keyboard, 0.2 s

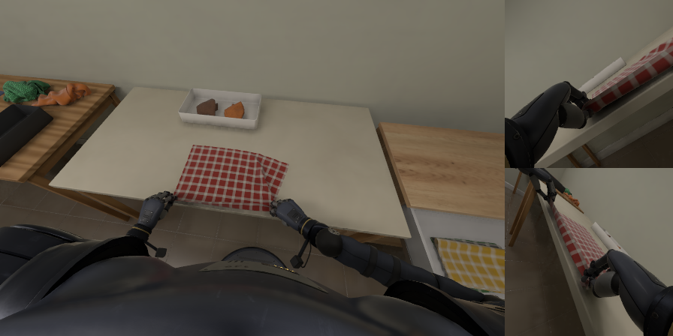R 87 637 193, -25 92 31, -62 -40 67, 0, tips 9 52 119, 23 48 123, 3 62 128, -13 50 122, -27 52 110. L -316 638 246, 18 73 67, -18 69 -70, 0, tips 15 -51 120, 22 -56 125, 4 -54 124, -12 -51 122, -28 -53 109. Base. Head 8 58. Camera 1462, 0 85 53, 100 0 0

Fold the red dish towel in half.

R> s1 k2 q7 l1 L> s1 i3 l1
